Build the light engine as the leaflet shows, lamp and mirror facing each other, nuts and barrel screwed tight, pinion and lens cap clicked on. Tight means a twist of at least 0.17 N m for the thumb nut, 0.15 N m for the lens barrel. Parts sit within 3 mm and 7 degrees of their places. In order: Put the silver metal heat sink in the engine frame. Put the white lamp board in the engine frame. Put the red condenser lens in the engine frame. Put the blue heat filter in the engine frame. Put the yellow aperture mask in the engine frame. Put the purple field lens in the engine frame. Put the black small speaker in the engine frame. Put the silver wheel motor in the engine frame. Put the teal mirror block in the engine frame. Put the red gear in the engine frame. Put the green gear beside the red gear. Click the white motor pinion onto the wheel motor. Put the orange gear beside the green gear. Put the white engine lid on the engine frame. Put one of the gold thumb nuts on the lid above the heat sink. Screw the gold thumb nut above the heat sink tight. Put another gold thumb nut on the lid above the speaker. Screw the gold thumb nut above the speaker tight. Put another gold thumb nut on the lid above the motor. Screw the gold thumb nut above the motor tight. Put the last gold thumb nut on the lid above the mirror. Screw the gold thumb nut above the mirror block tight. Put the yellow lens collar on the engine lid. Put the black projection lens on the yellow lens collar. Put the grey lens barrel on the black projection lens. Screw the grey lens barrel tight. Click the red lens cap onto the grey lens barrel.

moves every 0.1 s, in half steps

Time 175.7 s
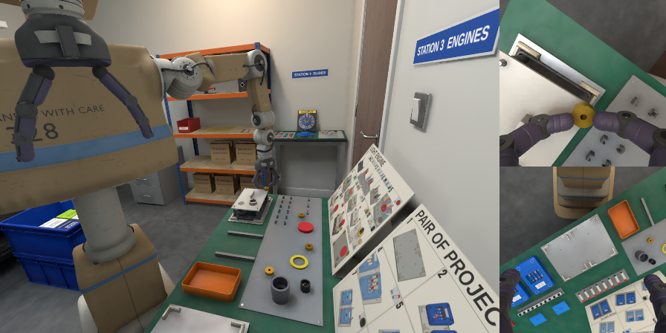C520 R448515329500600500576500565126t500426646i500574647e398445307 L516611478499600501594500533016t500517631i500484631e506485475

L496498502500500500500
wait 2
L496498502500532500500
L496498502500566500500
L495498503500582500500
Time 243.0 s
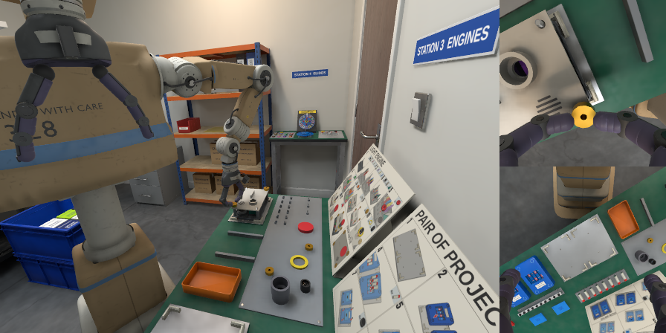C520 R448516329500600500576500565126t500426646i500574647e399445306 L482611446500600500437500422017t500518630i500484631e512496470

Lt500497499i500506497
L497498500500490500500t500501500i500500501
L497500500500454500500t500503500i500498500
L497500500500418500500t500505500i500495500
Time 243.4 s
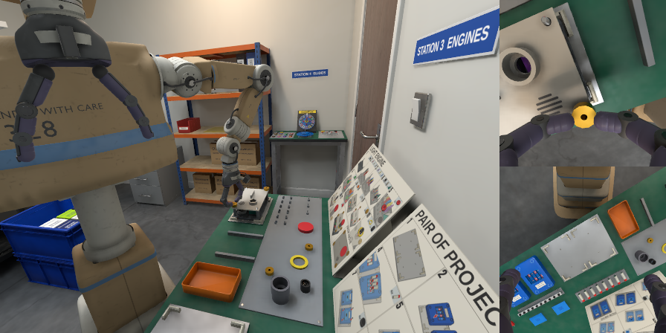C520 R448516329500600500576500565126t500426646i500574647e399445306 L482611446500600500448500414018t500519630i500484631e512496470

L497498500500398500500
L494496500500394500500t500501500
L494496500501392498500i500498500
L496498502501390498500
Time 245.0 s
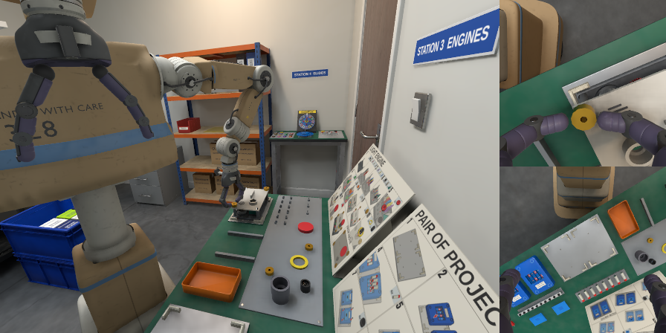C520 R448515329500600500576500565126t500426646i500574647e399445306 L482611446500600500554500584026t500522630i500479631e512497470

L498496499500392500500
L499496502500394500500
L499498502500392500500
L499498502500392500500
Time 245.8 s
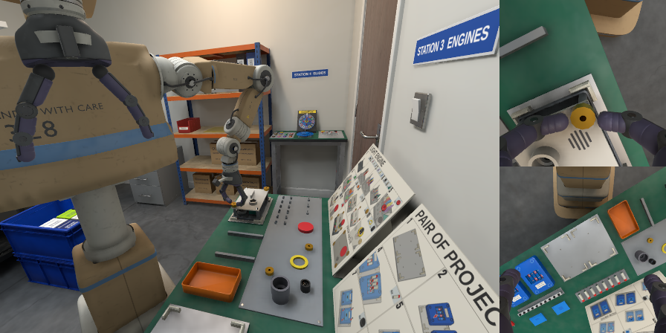C520 R448515329500600500576500565126t500426646i500574647e399445306 L482611446500600500416500554026t500522630i500479631e512497470

L499498502500390500500
L499496502500390500500
L497496500500394500500
L496496502500400500500
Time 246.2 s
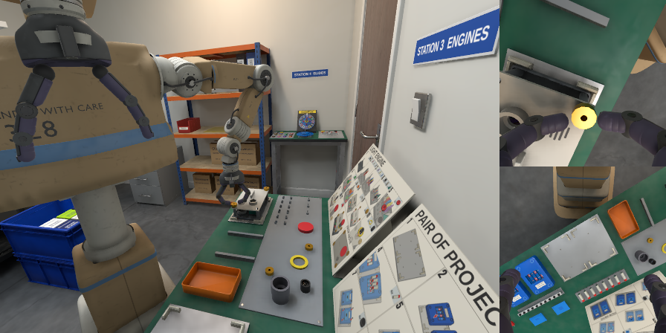C520 R448515329500600500576500565126t500426646i500574647e399445306 L482611446499600500402499478026t500522630i500479631e512496470

L496498502501436498500
hold
L497498500500496500500
hold
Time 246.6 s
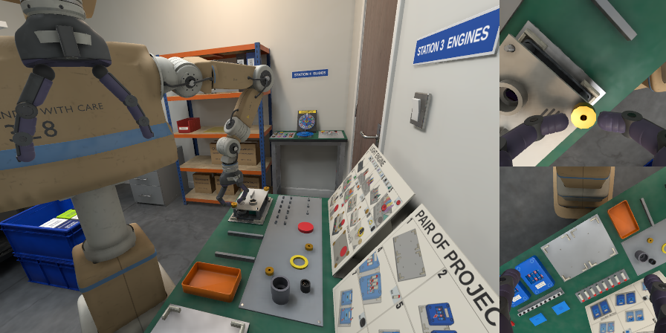C520 R448515329500600500576500565126t500426646i500574647e399445306 L482611446500600500413500451026t500522630i500479631e512497470

hold
Lt500494500i500505500
L497496500498504499500
Li500505500
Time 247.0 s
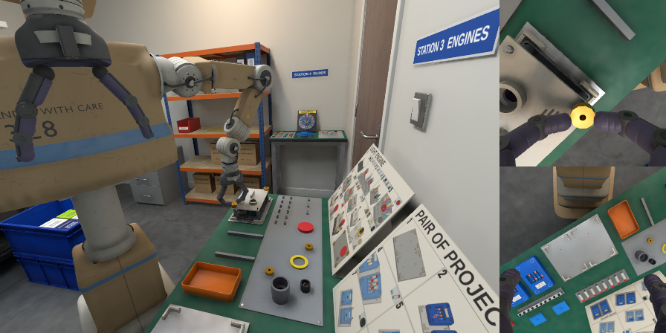C520 R448515329500600500576500565126t500426646i500574647e399445306 L482611446500600500412500453020t500518631i500482631e512496470

L499498502501510498500t500501499i500501499
L499498502501544498500t500498498i500506497
L500498500500582500500i500505497
L497498500500602500500t500497499i500505498
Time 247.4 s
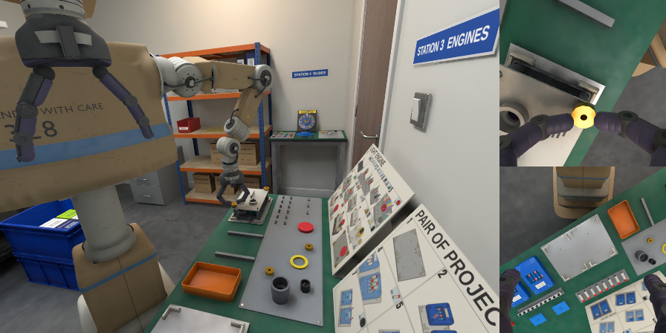C520 R448516329500600500576500565126t500426646i500574647e399445306 L483611446500600500400500491017t500518630i500484630e512496470

L497498497500608500500t500496498i500506498
L496498499500610500500t500495498
L496498499499610502500i500508497
L496498499500610500500t500494497i500509496
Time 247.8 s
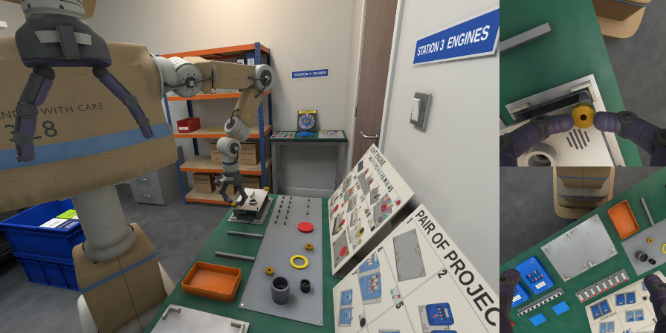C520 R448515329500600500576500565126t500426646i500574647e399445306 L482611446499600500423500564017t500518630i500484630e512496470

L496498499500610500500i500510496
L496498499500612500500t500493496i500511495
L496498499500610500500
L496498502500612500500t500492496i500512494
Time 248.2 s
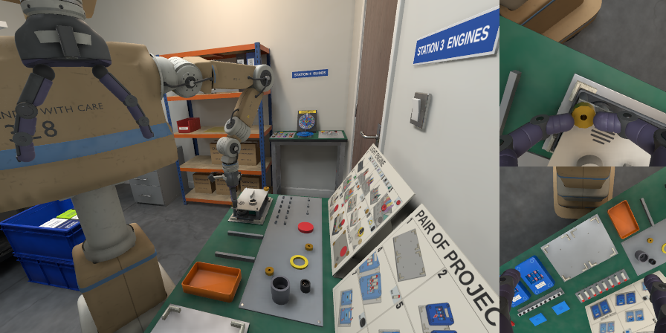C520 R448515329500600500576500565126t500426646i500574647e399445306 L482611446499600500492500600017t500518630i500484630e512496470

L496498502500610500500
L496498502500610500500t500491495i500514493
L496498502500610500500
L496498502500612500500t500490495i500515492
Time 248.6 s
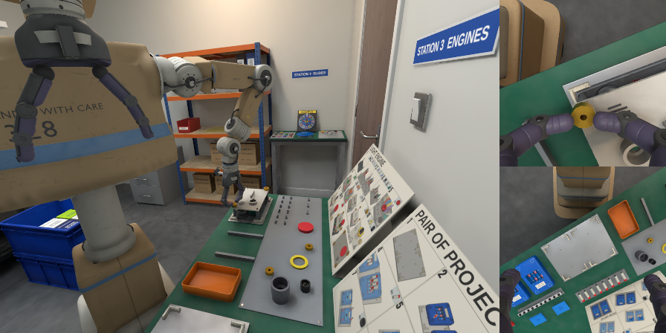C520 R448516329500600500576500565126t500426646i500574647e399445306 L482611446499600500566501575017t500518630i500484630e512496470

L495498503498610499500t500490494i500516491
L495498503498610499500
L496498505500604500500t500489494i500518490
L497498503500566500500
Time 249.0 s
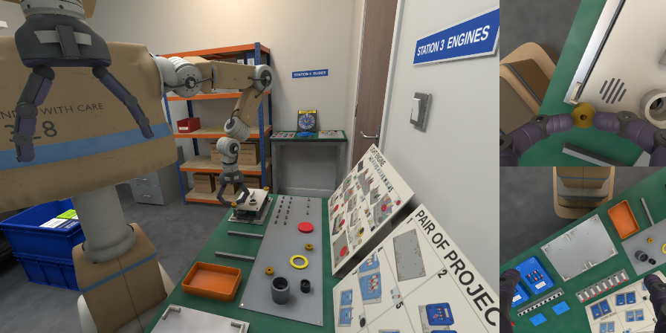C520 R448516329500600500576500565126t500426646i500574647e399445306 L482611446499600500599501510017t500518630i500484630e512497470

Lt500488493i500519489
hold
L497498503501500498500t500487492i500520487
hold
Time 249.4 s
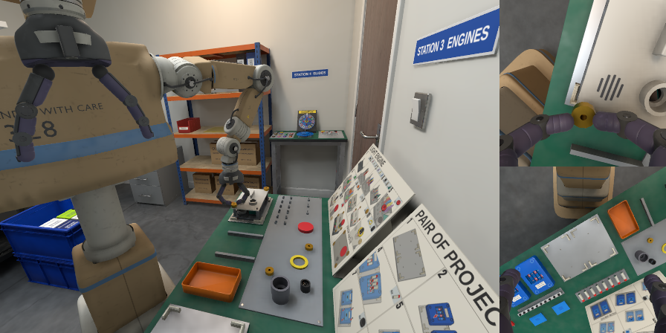C520 R448516329500600500576500565126t500426646i500574647e399445306 L482611446499600500600501504017t500518630i500484630e512497470

Lt500486491i500522486
L497498503500504500500
L497498503500532500500
L497498503500562500500
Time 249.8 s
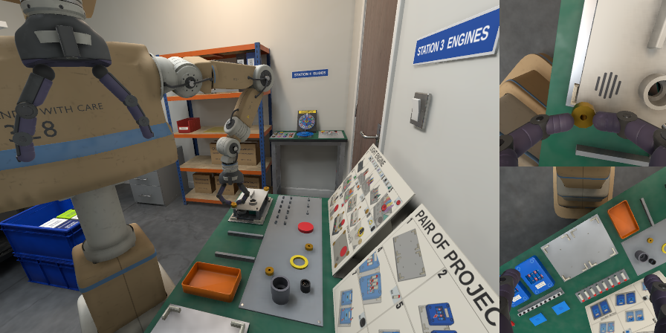C520 R448515329500600500576500565126t500426646i500574647e399445306 L482611446499600500599501489017t500518630i500484630e512497470

L497498503500578500500
L497498503500576500500
L497498503500548500500
hold
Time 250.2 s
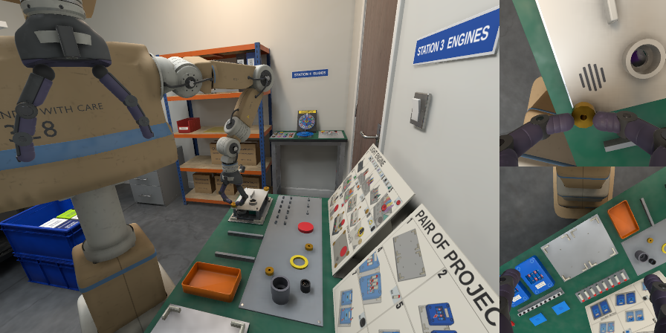C520 R448516329500600500576500565126t500426646i500574647e399445306 L482611446499600500586501450017t500518630i500484630e512497470

L497498503500504500500
hold
hold
L497498503501532498500
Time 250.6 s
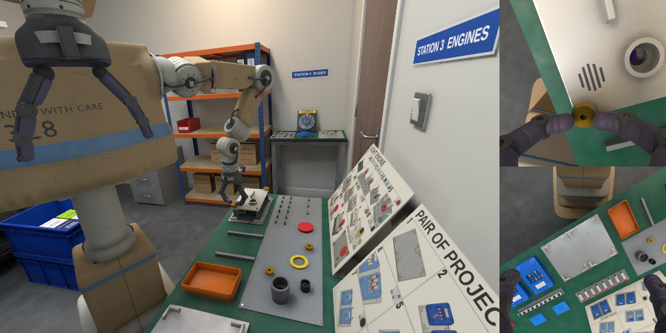C520 R448516329500600500576500565126t500426646i500574647e399445306 L482611446499600500584501446017t500518630i500484631e512497470

L499498504500564500500
L499498504500580500500
L500498503500576500500
L500498503498548499500
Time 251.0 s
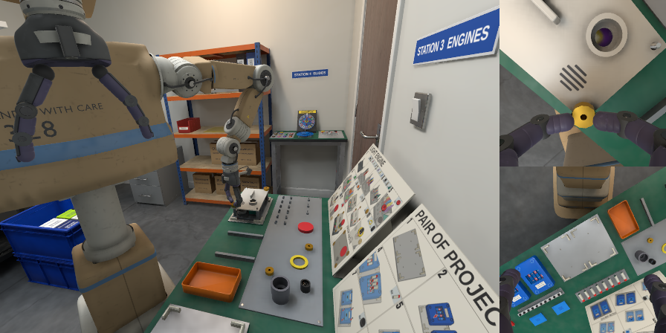C520 R448515329500600500576500565126t500426646i500574647e399445306 L482611446499600501545501411017t500518630i500484631e512497470

L499498502498520499500
hold
hold
L499498502500532500500
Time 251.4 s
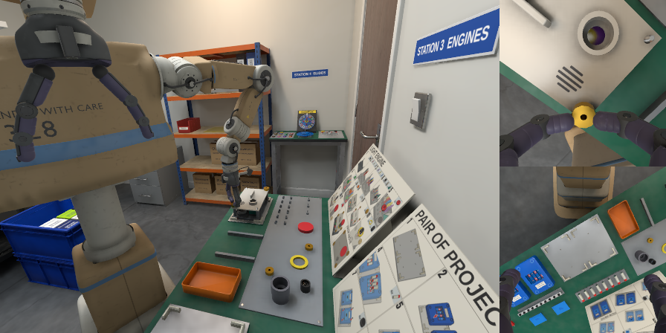C520 R448516329500600500576500565126t500426646i500574647e399445306 L482611446499600500539500408017t500518630i500484631e512497470

L500498503500564500500
L500498503501580498500
L499498502501576498500
L499498502500548500500
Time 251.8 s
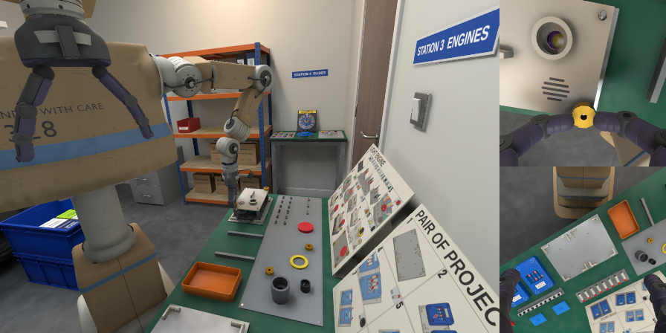C520 R448516329500600500576500565126t500426646i500574647e399445306 L482611446500600501487501401017t500518630i500484631e512497470

hold
hold
hold
L499498502500528500500
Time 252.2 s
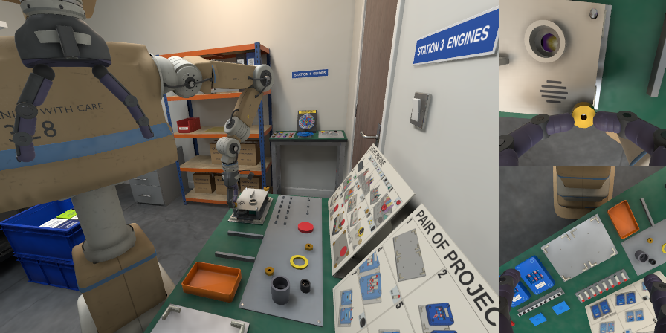C520 R448516329500600500576500565126t500426646i500574647e399445306 L482611446499600500482500402017t500518630i500484631e512496470

L499498502500554500500
L499498502500566500500
L499498502498562499500
L499498502498542499500
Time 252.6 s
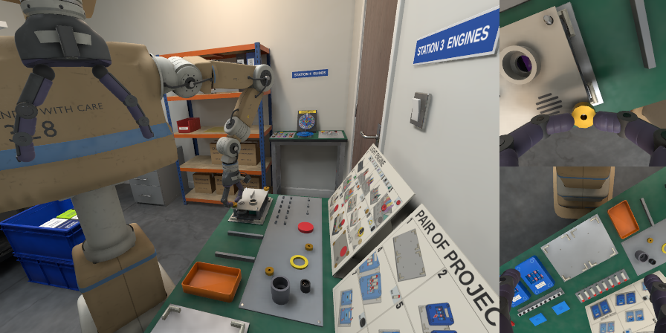C520 R448516329500600500576500565126t500426646i500574647e399445306 L482611446500600500442500419017t500518630i500484631e512496470

hold
hold
hold
Lt500492496i500512494
L497498500501490498500t500501500i500501500
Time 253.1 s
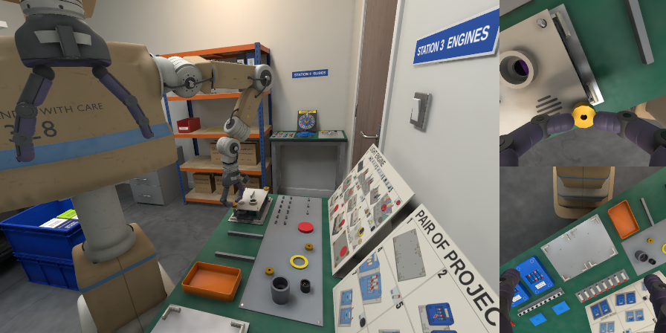C520 R448515329500600500576500565126t500426646i500574647e399445306 L482611446500600500440500420017t500518630i500485631e512496470

L497498500501454498500t500502500i500498500
L497498500500416500500t500504500i500495500
L497498500500398500500t500504500
L496498499500394500500
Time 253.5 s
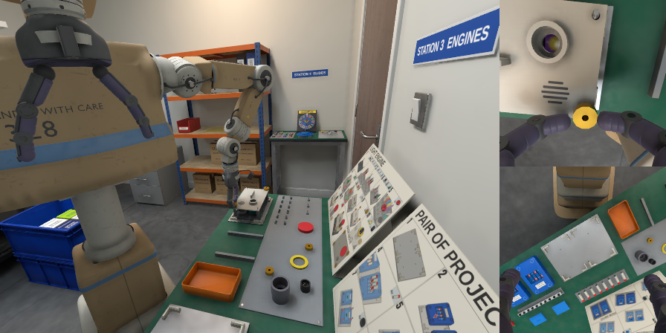C520 R448515329500600500576500565126t500426646i500574647e399445306 L482611447500600501494501400025t500522630i500481631e512496470

L496496499500392500500t500501500i500498500
L496496499500390500500t500499500
L496498499500390500500
L496498499500392500500
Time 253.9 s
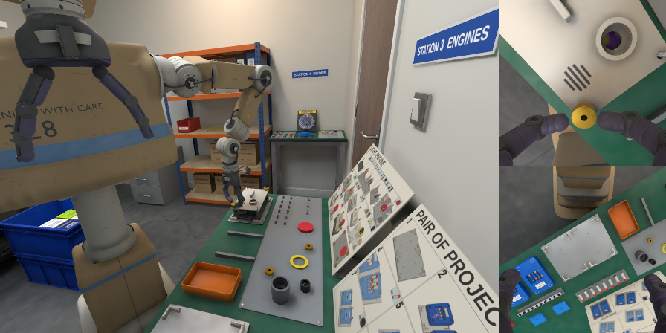C520 R448515329500600500576500565126t500426646i500574647e399445306 L482611446499600500566501425026t500522630i500479631e512497470

L497498500500392500500
L497496500500390500500
L497496500500392500500
L496496499502390501500
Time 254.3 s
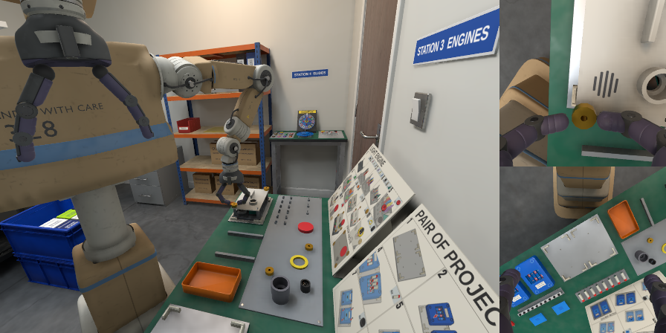C520 R448515329500600500576500565126t500426646i500574647e399445306 L482611446499600500600501494026t500522630i500479631e512496470

L497498500502394501500
L498498499500390500500
L497498500501392498500
L497498500500392500500
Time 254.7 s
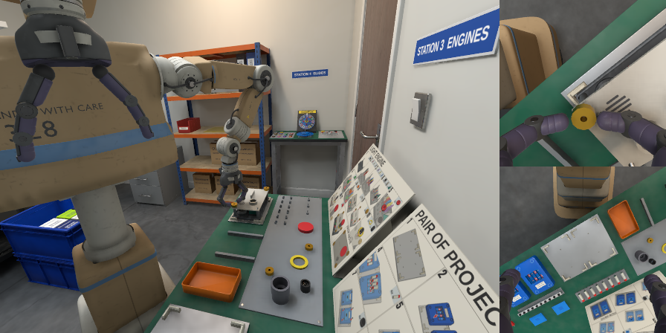C520 R448515329500600500576500565126t500426646i500574647e399445306 L482611446499600500574500567026t500522630i500479631e512497470

L498496499500392500500
L497496500500398500500
L498498499500432500500
L497498500
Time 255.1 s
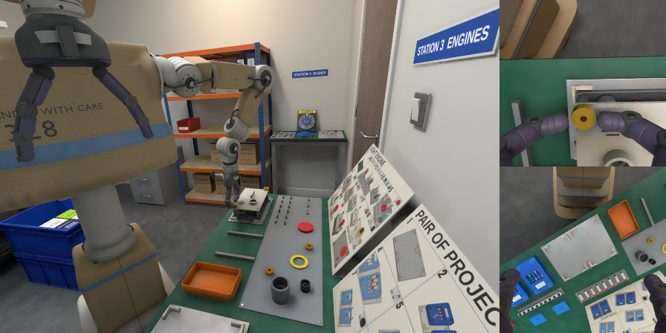C520 R448515329500600500576500565126t500426646i500574647e399445306 L482611446499600500527501596026t500522630i500479631e512497470

hold
hold
Lt500495500i500505500
L500498500500502500500
L500498500500504500500i500505500
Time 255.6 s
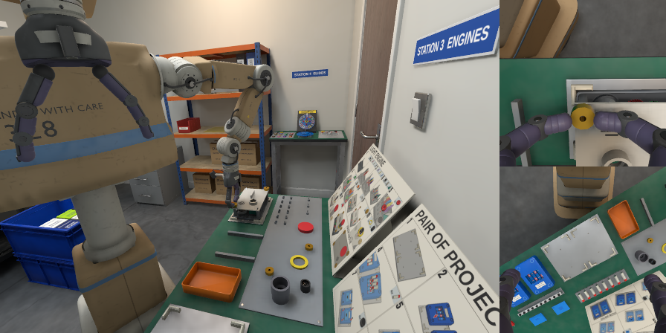C520 R448515329500600500576500565126t500426646i500574647e399445306 L482611446499600500526501597019t500518630i500482631e512496470

L498498499500508500500t500502500i500502500
L498498499500530500500t500498498i500506497
L497498500500550500500
L497498500500540500500t500496498i500506497
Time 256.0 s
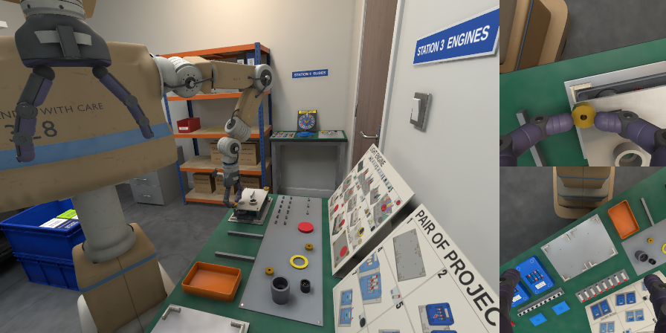C520 R448516329500600500576500565126t500426646i500574647e399445306 L482611446499600500548501588018t500518630i500484630e512496470

hold
Lt500496498i500507497
Lt500495498i500508497
L496496502500506497500i500509496
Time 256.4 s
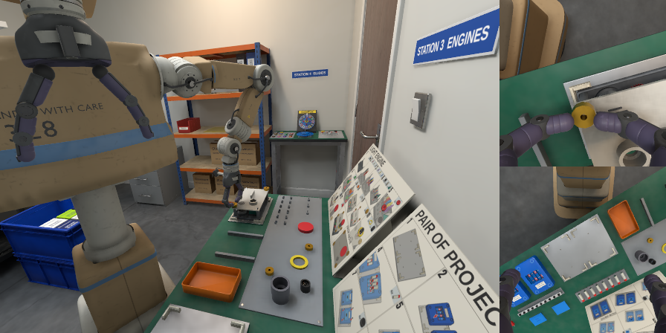C520 R448515329500600500576500565126t500426646i500574647e399445306 L482611446499600500551501586017t500518630i500484630e512496470

L496496502498534499500t500494497i500510495
L496498502500562500500t500493497i500511495
L497498500500578500500
L497498500500578500500t500492496i500513494
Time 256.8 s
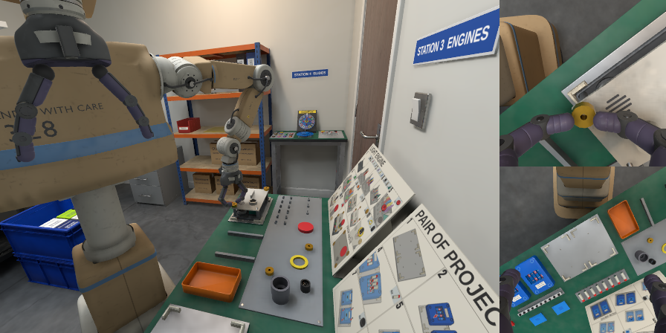C520 R448515329500600500576500565126t500426646i500574647e399445306 L482611446499600500579501561017t500518630i500484631e512496470

L499498502500548500500
L499498502498518499500t500490495i500514492
hold
Li500516491
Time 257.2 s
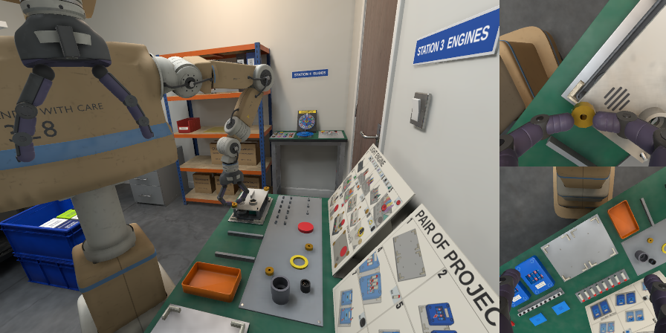C520 R448516329500600500576500565126t500426646i500574647e399445306 L482611446499600499590501543017t500518630i500484631e512496470

L497498500501504498500t500489494i500517490
L497498500501532498500
L496498502500564500500t500488493i500518489
L497498503500580500500
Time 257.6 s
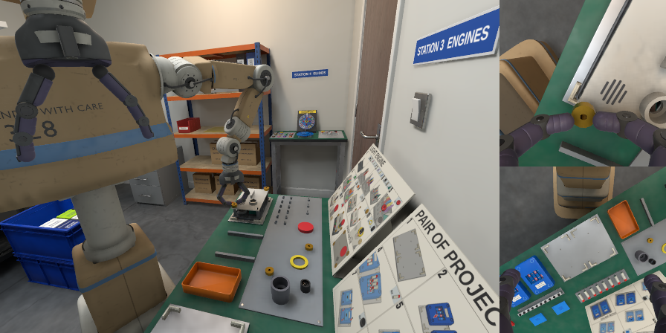C520 R448515329500600500576500565126t500426646i500574647e399445306 L482611446499600500599501514017t500518630i500484631e512496470

L497498503500576500500t500487493i500520488
L499498502500548500500
L499498502500520500500t500486492i500521487
Li500522486
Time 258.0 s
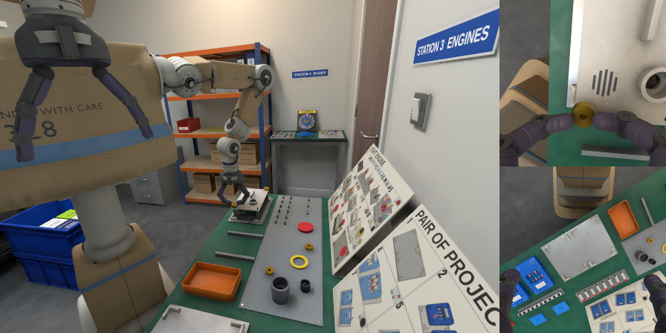C520 R448515329500600500576500565126t500426646i500574647e399445306 L482611446499600500599501485017t500517630i500484631e512496470

hold
L499498502500504500500
L497498503498532499500
L497498503498562499500
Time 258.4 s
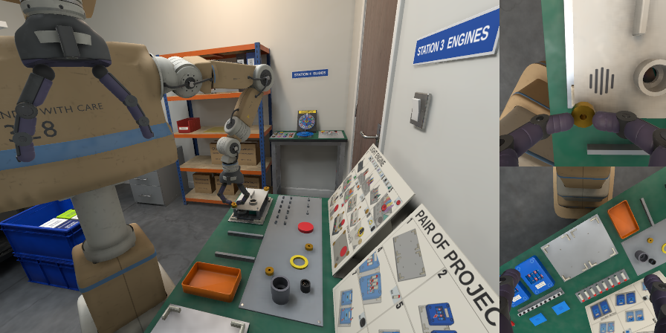C520 R448516329500600500576500565126t500426646i500574647e399445306 L482611446499600499595501470017t500517631i500484631e512496470

L497498503500578500500
L499498502500578500500
L499498502500550500500
hold
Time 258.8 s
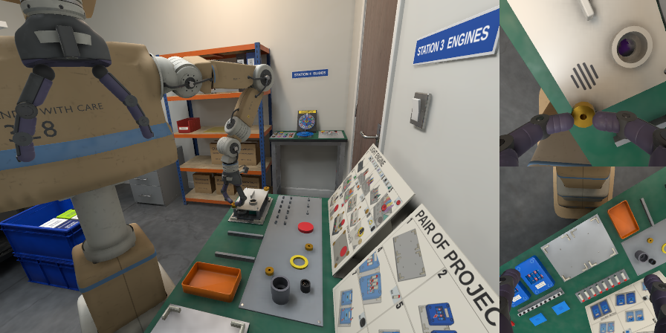C520 R448515329500600500576500565126t500426646i500574647e399445306 L482611446499600500574501432017t500517631i500484631e512496470

hold
hold
L499498502498532499500
L500498503498566499500
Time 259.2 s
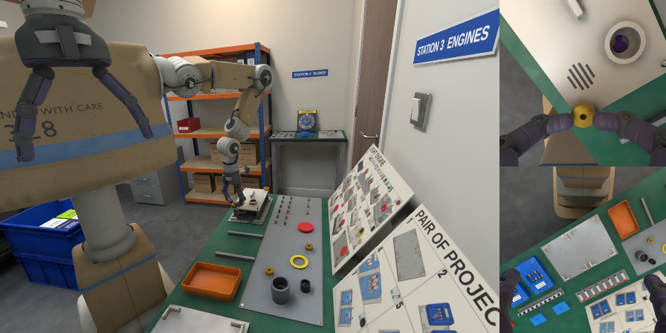C520 R448515329500600500576500565126t500426646i500574647e399445306 L482611446499600500562500422017t500517631i500484631e512496470

L500498503498582499500
L500498503501576498500
L500498503501548498500
hold
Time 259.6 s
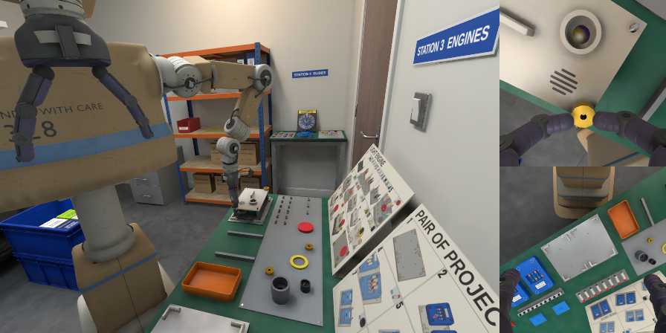C520 R448516329500600500576500565126t500426646i500574647e399445306 L482611446499600500524500403017t500517631i500484631e512496470

hold
L499498502500500500500
L499498502500506500500t500485490i500523485
L499498502500532500500
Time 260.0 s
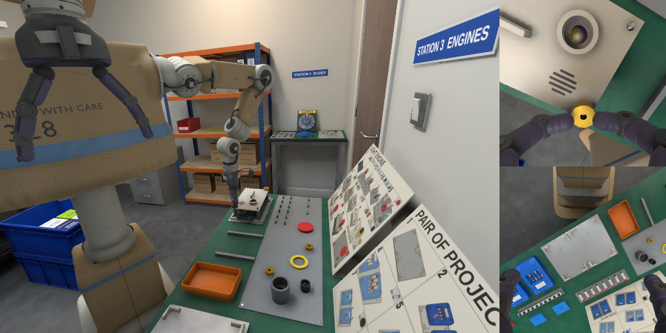C520 R448516329500600500576500565126t500426646i500574647e399445306 L482611446499600500519500402017t500517631i500484631e512496470

L502498501500562500500
L502498501498578499500
L502498501498576499500
L500498500498550499500
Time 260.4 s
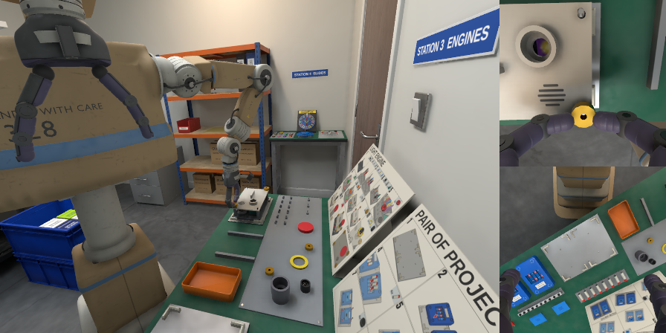C520 R448515329500600500576500565126t500426646i500574647e399445306 L482611446499600500468499405017t500518631i500484631e512496470

L500498500501520498500
hold
hold
L500498500498530499500
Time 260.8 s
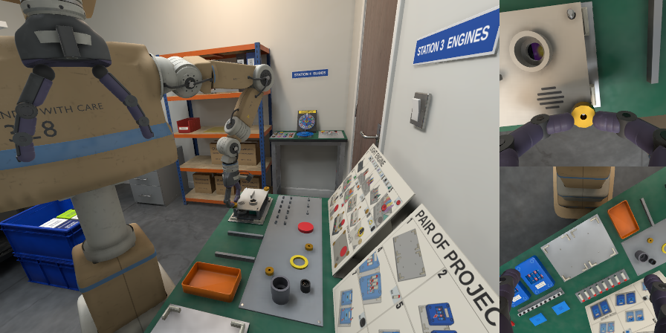C520 R448516329500600500576500565126t500426646i500574647e399445306 L482611446499600500462500407017t500517631i500484631e512496470

L500498500498558499500
L500498500500546500500
L500498500500518500500
hold
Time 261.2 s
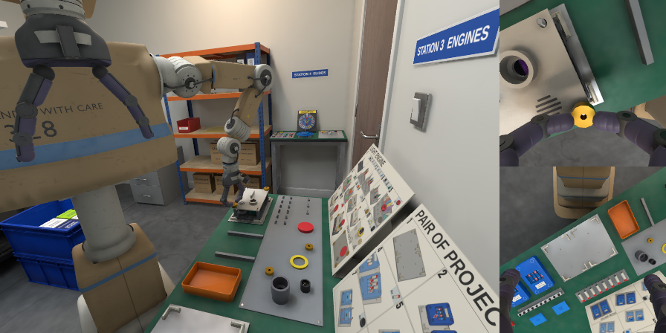C520 R448516329500600500576500565126t500426646i500574647e399445306 L482611446499600500439499420017t500518631i500484631e512496470

hold
Lt500489493i500518490
L500498500500490500500t500496498i500507497
L500498500500454500500t500501500i500499500
L498498499500418500500t500503500i500496500
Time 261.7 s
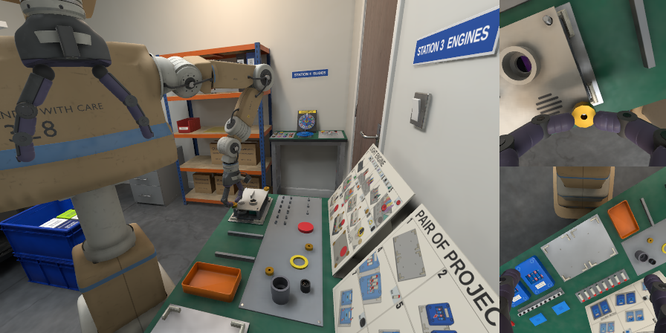C520 R448515329500600500576500565126t500426646i500574647e399445306 L482611446499600500450499413017t500518631i500485631e512496470

L498498499501398498500t500505500i500494500
L496498499500392500500
L494496500500390500500t500502500
L494496500500390500500t500500499
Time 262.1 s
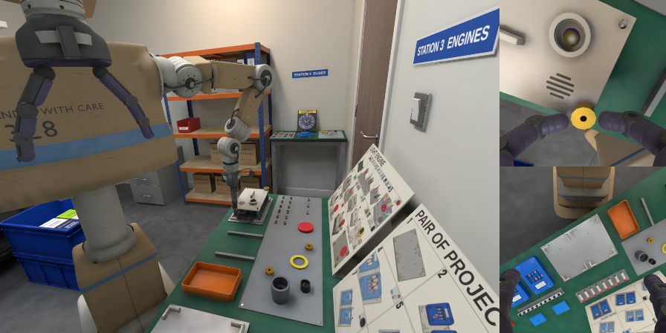C520 R448516329500600500576500565126t500426646i500574647e399445306 L482611446499600500523500403027t500523631i500479631e512496470

L496498499500390500500t500499499
L496498499502390501500
L497498500502392501500
L497496500500392500500
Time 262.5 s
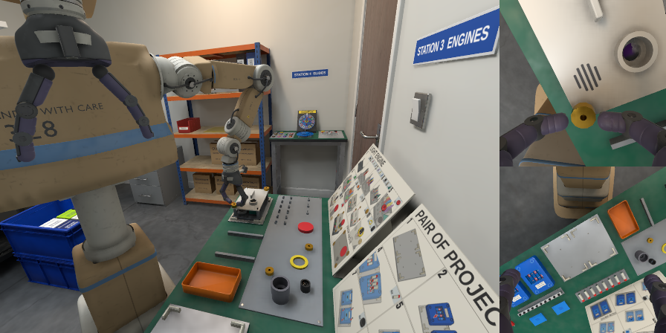C520 R448515329500600500576500565126t500426646i500574647e399445306 L482611446499600500585501447026t500522630i500479631e512496470

L497496500500390500500
L497498500502392501500
L498498499502390501500
L497498497501392498500
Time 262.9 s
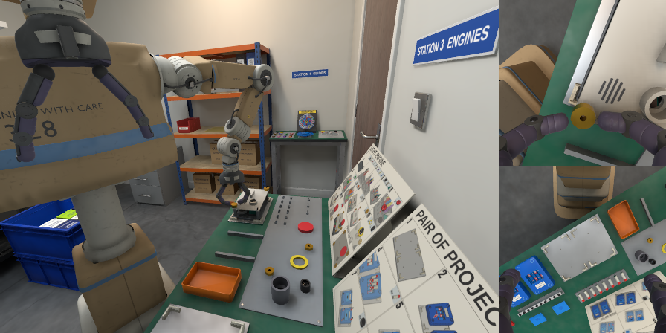C520 R448515329500600500576500565126t500426646i500574647e399445306 L482611446499600500597501522026t500522630i500479631e512496470

L498496499501392498500
L497496500500390500500
L497498500500390500500
L497498500500398500500
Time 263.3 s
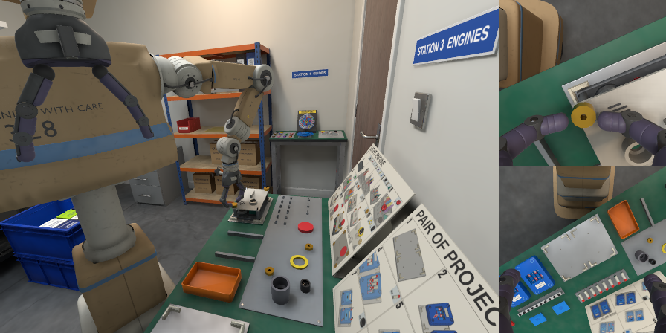C520 R448515329500600500576500565126t500426646i500574647e399445306 L482611446500600500553500585026t500522630i500479631e512497470

L498498499500436500500
L497496500500476500500
hold
hold
